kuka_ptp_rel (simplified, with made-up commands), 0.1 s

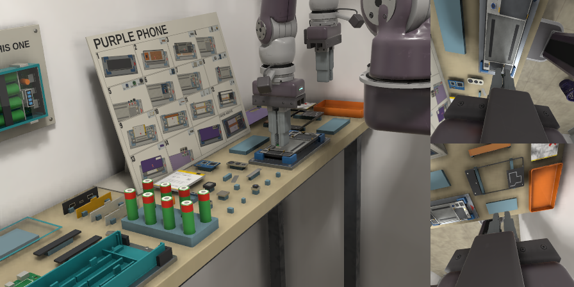R joints 12 17 24 116 0 24 -12, 370 -256 127, -1 0 -100, 0 -100 0, 12. L joints -30 34 20 112 -1 14 -59, 353 20 53, 0 0 -100, -100 0 0, 7. Torso joints 774. Base. Camera -137 954 394, 54 -78 -31, -83 -55 -7

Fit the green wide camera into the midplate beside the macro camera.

L: PTP_REL {A1 -2.20, A2 1.90, A3 -1.21, A4 -3.26, A5 -0.15, A6 2.57, A7 2.35}
L: GRIP(0.0)
